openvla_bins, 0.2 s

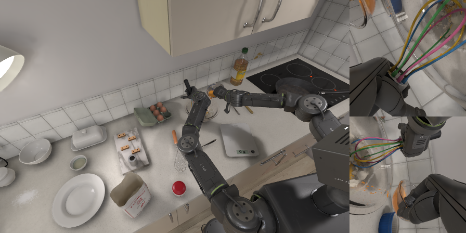R 264 -128 1046, 19 2 98, -82 -55 17, 0, tips 15 31 105, 17 43 106, 4 40 103, -10 41 102, -22 46 92. L 68 -139 1078, -78 -6 62, -54 56 -63, 9, tips 13 -2 105, 17 -25 71, 5 -23 65, -7 -20 63, -14 -28 82. Base. Camera 836, -4 -66 -75

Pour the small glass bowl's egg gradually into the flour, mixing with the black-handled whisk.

121 134 125 135 133 123 0 128 128 128 128 128 128 128 128 128 128 128 128 128 128 128 121 140 125 123 142 116 28 128 128 128 128 128 128 128 128 128 128 128 128 128 128 128 128 128 128
